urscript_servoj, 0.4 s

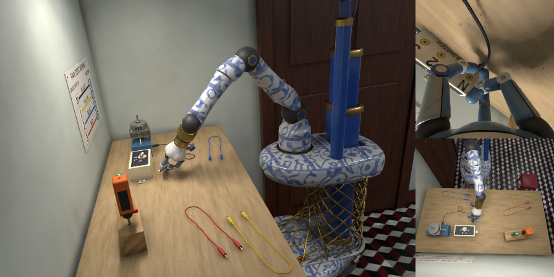R joints -12 34 3 101 -52 27 -39, 647 65 21, 51 -22 -83, -4 96 -28, 12, tips 0 -21 137, -18 -10 95, -1 -1 140. Torso joints 413. Base. Camera 600 1304 664, -11 -92 -39, -98 16 -10
servoj([-0.2167, 0.5932, 0.0486, 1.7569, -0.9151, 0.4734, -0.6778])
rq_move(233)
set_thumb([0.000, -0.021, 0.137])
set_index([-0.018, -0.010, 0.095])
set_middle([-0.001, -0.001, 0.140])
set_torso([0.413])
set_base([0.000, 0.000, 0.0000])

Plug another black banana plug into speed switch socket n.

servoj([-0.1562, 0.6120, 0.1208, 1.6854, -0.8369, 0.5410, -0.7998])
rq_move(227)
set_thumb([0.000, -0.014, 0.134])
set_index([-0.018, -0.010, 0.096])
set_middle([0.001, -0.013, 0.134])
